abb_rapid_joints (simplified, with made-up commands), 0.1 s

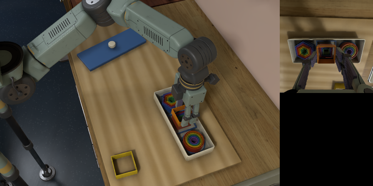R joints -17 115 85 86 65 96 -72, 695 -261 987, 0 0 -100, 2 -100 0, 53. Torso joints 605. Base. Camera 402 -672 1727, 21 56 -80, 94 -34 1
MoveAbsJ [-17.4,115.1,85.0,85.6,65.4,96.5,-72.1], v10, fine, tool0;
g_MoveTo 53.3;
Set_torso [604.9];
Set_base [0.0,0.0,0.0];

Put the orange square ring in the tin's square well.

MoveAbsJ [-17.6,114.7,85.3,86.2,65.7,96.0,-72.6], v30, fine, tool0;
g_MoveTo 50.1;
Set_base [-0.1,0.1,0.0];
